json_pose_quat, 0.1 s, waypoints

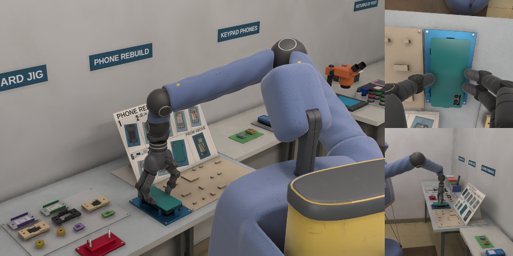R 701 113 48, 0 0 -100, -37 93 0, 56, tips 0 -39 167, 15 39 169, -15 39 169. Base. Camera -699 555 935, 85 -34 -40, -37 -93 1
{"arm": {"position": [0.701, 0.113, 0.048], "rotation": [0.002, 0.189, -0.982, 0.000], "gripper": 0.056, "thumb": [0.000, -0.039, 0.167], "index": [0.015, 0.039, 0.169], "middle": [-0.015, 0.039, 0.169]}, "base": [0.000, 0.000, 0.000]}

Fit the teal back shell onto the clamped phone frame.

{"arm": {"position": [0.701, 0.112, 0.039], "rotation": [0.000, 0.187, -0.982, 0.000], "gripper": 0.040, "thumb": [0.000, -0.033, 0.166], "index": [0.015, 0.034, 0.167], "middle": [-0.015, 0.035, 0.168]}}
